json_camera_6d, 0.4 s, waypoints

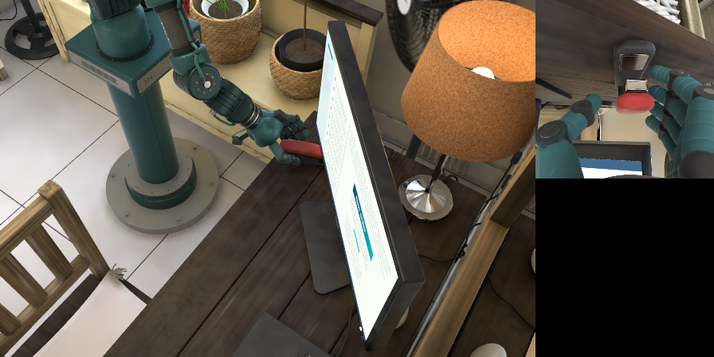R 71 -77 1322, 70 45 55, 8 -82 57, 54, tips 0 -37 144, 35 35 147, 12 35 147, -12 36 147, -35 34 147. Camera 1093, 0 -57 -82
{"arm": {"position": [0.071, -0.077, 1.322], "rotation": [-0.706, 0.353, 0.614, 0.083, -0.820, 0.566], "gripper": 0.054, "thumb": [0.000, -0.037, 0.144], "index": [0.035, 0.035, 0.147], "middle": [0.012, 0.035, 0.147], "ring": [-0.012, 0.036, 0.147], "little": [-0.035, 0.034, 0.147]}}

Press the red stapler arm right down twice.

{"arm": {"position": [0.059, -0.099, 1.308], "rotation": [-0.706, 0.352, 0.614, 0.083, -0.820, 0.566], "gripper": 0.055, "thumb": [0.000, -0.036, 0.144], "index": [0.035, 0.035, 0.146], "middle": [0.012, 0.035, 0.147], "ring": [-0.012, 0.036, 0.147], "little": [-0.035, 0.035, 0.147]}}
